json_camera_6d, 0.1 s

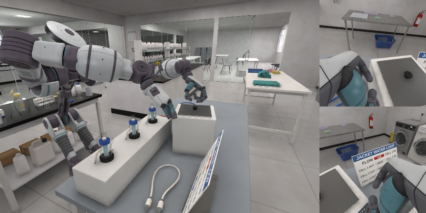R 58 42 772, 46 74 50, 29 40 -87, 10, tips 24 37 133, 26 80 135, 8 54 93. L 199 -25 971, -26 94 -23, -96 -22 16, 10, tips 24 -37 133, 26 -80 135, 8 -55 93. Base. Camera 1360, -2 -94 -33
{"right": {"position": [0.058, 0.042, 0.772], "rotation": [0.840, -0.542, 0.034, 0.294, 0.401, -0.868], "gripper": 0.010, "thumb": [0.024, 0.037, 0.133], "index": [0.026, 0.080, 0.135], "middle": [0.008, 0.054, 0.093]}, "left": {"position": [0.199, -0.025, 0.971], "rotation": [-0.103, -0.259, -0.960, -0.961, -0.223, 0.163], "gripper": 0.010, "thumb": [0.024, -0.037, 0.133], "index": [0.026, -0.080, 0.135], "middle": [0.008, -0.055, 0.093]}, "base": [0.000, 0.000, 0.000]}

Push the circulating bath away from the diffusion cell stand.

{"right": {"position": [0.061, 0.082, 0.793], "rotation": [0.839, -0.543, 0.032, 0.293, 0.402, -0.868], "gripper": 0.010, "thumb": [0.024, 0.036, 0.133], "index": [0.026, 0.080, 0.135], "middle": [0.008, 0.054, 0.093]}, "left": {"position": [0.199, 0.020, 0.987], "rotation": [-0.102, -0.260, -0.960, -0.961, -0.224, 0.162], "gripper": 0.010, "thumb": [0.024, -0.037, 0.133], "index": [0.026, -0.079, 0.135], "middle": [0.008, -0.055, 0.093]}, "base": [0.000, 0.000, 0.000]}
